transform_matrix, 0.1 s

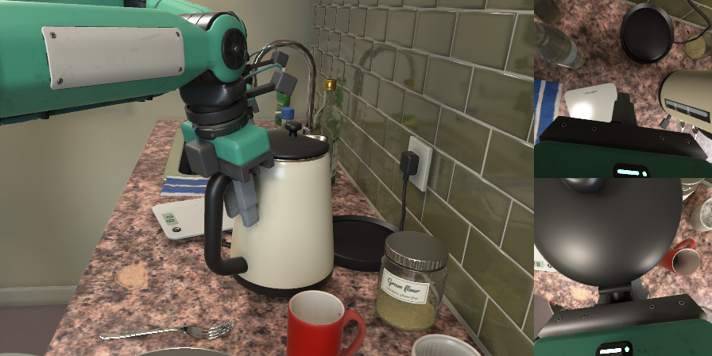R 595 -322 157, 23 13 -97, 49 -87 0, 23. L 663 -78 154, 30 -17 -94, -12 -98 14, 0. Camera 509 -831 403, 21 91 -36, 98 -21 3
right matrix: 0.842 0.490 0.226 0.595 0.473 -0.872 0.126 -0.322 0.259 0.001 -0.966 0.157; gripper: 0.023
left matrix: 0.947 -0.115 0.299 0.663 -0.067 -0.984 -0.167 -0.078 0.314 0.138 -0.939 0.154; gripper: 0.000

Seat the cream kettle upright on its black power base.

right matrix: 0.835 0.489 0.253 0.570 0.468 -0.872 0.140 -0.339 0.289 0.001 -0.957 0.161; gripper: 0.000
left matrix: 0.917 -0.153 0.368 0.698 -0.074 -0.973 -0.220 -0.112 0.392 0.175 -0.903 0.133
